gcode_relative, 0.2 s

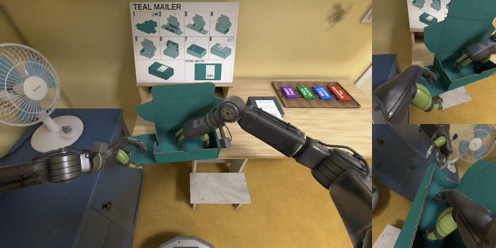R 466 -25 877, 9 1 -100, 8 100 1, 82, tips 15 -2 124, 24 95 125, 6 94 125, -10 40 65, -21 39 59. L 390 154 903, 0 -66 -75, -100 -5 4, 46, tips 15 -17 124, 24 -78 125, 6 -77 125, -10 -40 65, -21 -39 59. Base. Head 0 49. Camera 98 1 1410, 66 0 -75, 0 -100 0

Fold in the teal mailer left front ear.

T1 G91 G1 X-0.1 Y0.4 Z0.1 A0.0 B0.0 C0.0 S79.3
T2 G91 G1 X-6.1 Y17.9 Z1.4 A5.6 B-5.0 C0.8 S45.7
